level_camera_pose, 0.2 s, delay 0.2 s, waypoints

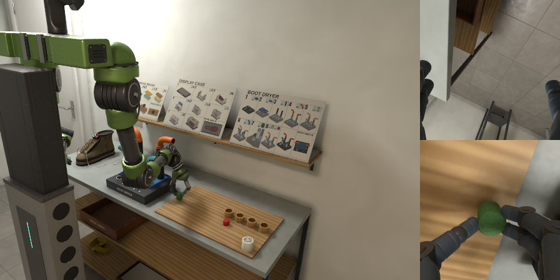R -134 844 1439, -4 100 3, -96 -4 26, 23, tips 0 -20 144, 12 20 146, -12 20 146. L -809 773 1515, -21 90 38, -35 29 -89, 126, tips 0 75 145, 12 -74 147, -12 -74 147. Base. Camera 1700, 1 35 94, 100 -4 0
R466711610496600503404496526023t500500500i500500500m500500500 L298693629479590538465529411126t500500500i500500500m500500500 B500500500

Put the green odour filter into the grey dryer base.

R451695601498598521401495513008t500532483i500473488m500472487 L298693629479590539464530412126
